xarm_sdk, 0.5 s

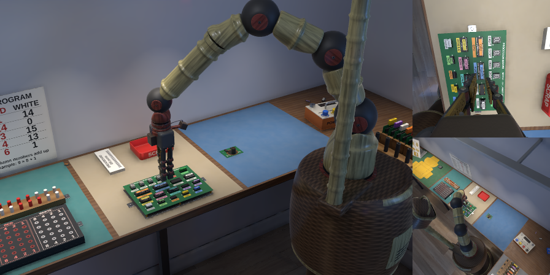R 535 357 72, 0 0 -100, 96 -27 0, 23. Base. Camera -535 1259 990, 60 -63 -49, -73 -69 -1
arm.set_servo_cartesian([534.9, 356.7, 71.9, -179.9, 0.1, 74.2])
arm.set_gripper_position(145)
base.move(0.0, 0.0, 0.0)

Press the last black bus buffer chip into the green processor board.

arm.set_servo_cartesian([538.4, 257.0, 98.8, -179.9, -0.2, 68.7])
arm.set_gripper_position(126)
base.move(0.0, 0.1, 0.0)
